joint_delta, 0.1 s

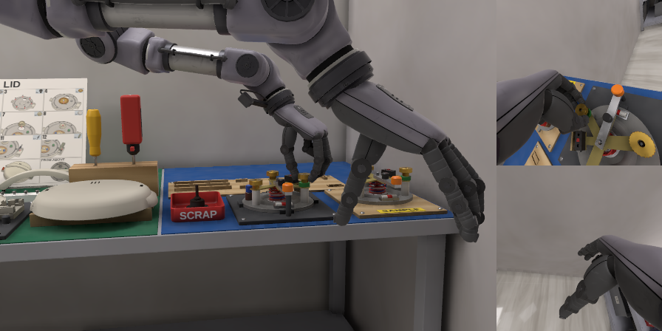R joints 28 -15 58 161 50 -170, 623 -8 113, 0 0 -100, 100 0 0, 96, tips 15 -12 123, 26 105 124, 5 106 125, -16 106 122, -40 102 103. L joints -7 30 88 39 -45 -16, 433 449 65, 0 1 -100, -98 18 0, 19, tips 15 -29 124, 22 -64 125, 5 -62 125, -12 -42 56, -28 -40 51. Torso joints 756. Base. Camera 627 -523 253, -30 94 -17, 95 30 -1

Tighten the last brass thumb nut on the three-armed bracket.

R499500501500501500500 L558547432738401152485t501488497i499509497m500505498r500500500l500500500 B500500500
